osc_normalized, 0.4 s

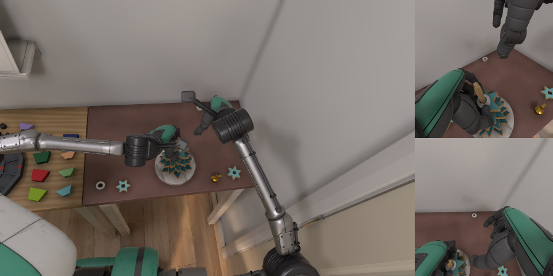R 498 -341 1072, 13 31 -94, 92 -39 0, 43, tips 15 7 124, 15 86 125, 6 44 74, -10 40 66, -21 39 59. L 468 -283 949, -5 -42 -91, -100 9 2, 11, tips 17 -27 108, 19 -62 108, 7 -45 63, -10 -43 56, -22 -41 51. Base. Camera 103 -249 1667, 49 -15 -86, -3 -99 15

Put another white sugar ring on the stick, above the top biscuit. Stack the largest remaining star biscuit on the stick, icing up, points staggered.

[0.028, 0.016, -0.024, 0.000, 0.000, -0.014, 0.11, 0.000, 0.000, 0.000, 0.000, 0.000, 0.000, 0.000, 0.000, 0.000, 0.000, 0.000, 0.000, 0.000, 0.000, 0.000, 0.002, 0.042, 0.064, 0.000, 0.000, 0.000, 0.62, -0.007, 0.039, 0.003, -0.011, -0.042, 0.005, 0.000, 0.000, 0.006, 0.000, 0.000, 0.000, 0.000, 0.000, 0.000, 0.000, 0.000, 0.000]
